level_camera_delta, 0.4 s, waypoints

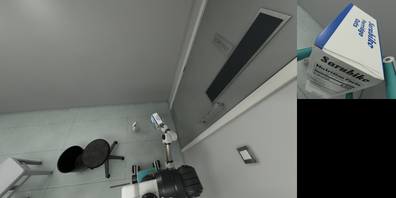R 109 1110 527, -40 47 79, 89 -1 46, 57, tips 0 -58 198, 14 18 196, -14 18 197. Base. Head -10 52. Camera 1856, 0 79 61, 100 0 0

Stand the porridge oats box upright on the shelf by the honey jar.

R500454499499500501486t500549491i501467494m509463489 B500500500 E500500
